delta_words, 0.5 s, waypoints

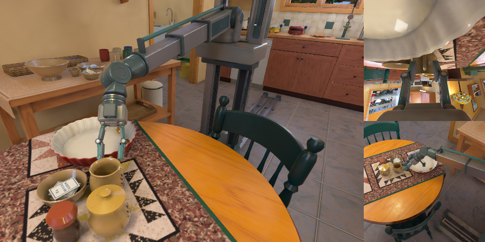R -173 340 440, 7 71 -70, 100 0 9, 38. Camera 1155, 2 47 88, 100 -4 0

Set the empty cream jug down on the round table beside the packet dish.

R left 4 up 80 away 46 open 41
